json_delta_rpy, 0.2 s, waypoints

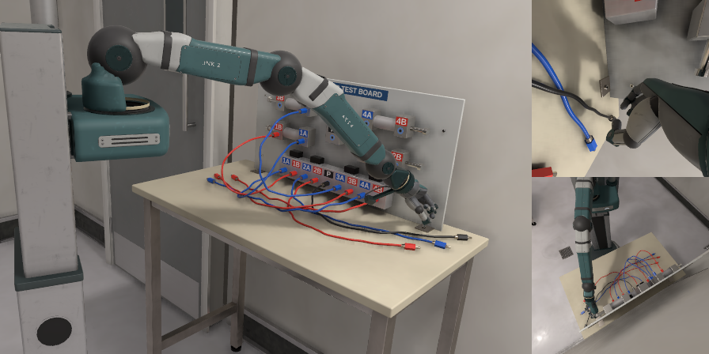R 843 -126 898, 39 -56 -73, 83 56 0, 14, tips 17 26 106, 17 68 107, 6 43 74. Base. Camera -115 -1030 1396, 42 85 -31, 90 -43 5

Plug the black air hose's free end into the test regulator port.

{"arm": {"position": {"x": 1.5, "y": -0.3, "z": -21.1}, "rotation": {"roll": -0.1, "pitch": -0.1, "yaw": -0.1}, "thumb": {"thumb_x": 0.0, "thumb_y": -0.7, "thumb_z": 0.1}, "index": {"index_x": -0.1, "index_y": -0.2, "index_z": 0.0}, "middle": {"middle_x": 0.0, "middle_y": 0.1, "middle_z": 0.1}}, "base": {"forward": 0.2, "left": 0.0, "turn_left": 0.0}}
